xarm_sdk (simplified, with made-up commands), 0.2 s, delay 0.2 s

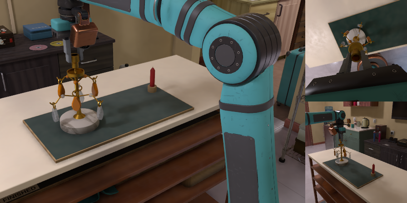R 739 -22 256, 0 0 -100, -24 -97 0, 28. Camera -57 567 615, 56 -69 -47, -77 -64 3
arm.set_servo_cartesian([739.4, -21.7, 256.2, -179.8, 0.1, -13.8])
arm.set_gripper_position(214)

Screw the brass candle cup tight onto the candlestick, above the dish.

arm.set_servo_cartesian([739.8, -20.9, 251.1, -180.3, 0.2, -13.8])
arm.set_gripper_position(169)
